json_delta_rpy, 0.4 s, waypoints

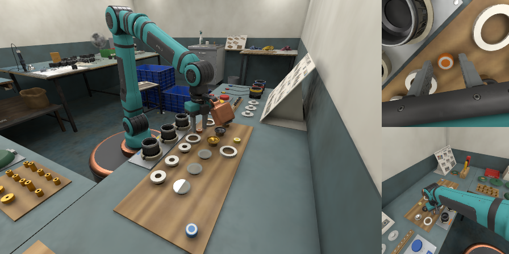R 523 -341 22, 0 0 -100, 75 66 0, 44. Camera 586 -986 391, -13 86 -49, 99 14 -2

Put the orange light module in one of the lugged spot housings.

{"arm": {"position": {"x": -0.1, "y": -0.3, "z": 0.6}, "rotation": {"roll": -0.1, "pitch": 0.2, "yaw": 0.0}, "grip": 0.17}}
